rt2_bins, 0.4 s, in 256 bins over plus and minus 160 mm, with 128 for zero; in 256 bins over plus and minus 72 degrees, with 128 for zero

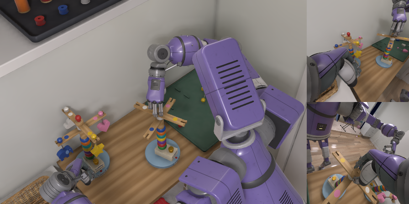R 419 -34 292, 2 0 -100, -48 88 -1, 25, tips 14 26 124, 25 65 126, 7 67 125, -10 40 63. L 423 323 267, -25 -43 -87, -87 50 0, 0, tips 21 -44 81, 17 -48 125, 6 -44 74, -10 -40 66. Base. Camera -219 680 1344, 47 -50 -72, -77 -63 -6

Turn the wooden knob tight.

0 128 129 127 129 129 48 230 128 128 128 128 128 128 127 127 128 128 128 125 128 128 128 128 128 128 255 128 128 128 128 128 128 128 128 128 128 128 128 128 128 128
